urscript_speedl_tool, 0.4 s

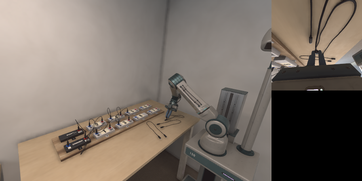R 329 588 1102, -40 82 -40, 71 0 -70, 11. Base. Camera 646, 1 30 96, 100 -4 0

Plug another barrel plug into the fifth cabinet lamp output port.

speedl(in_tool([-0.059, -0.132, -0.021, -0.24, 0.48, -0.45]), a=5)
rq_move(255)
set_base([0.000, 0.000, 0.000])
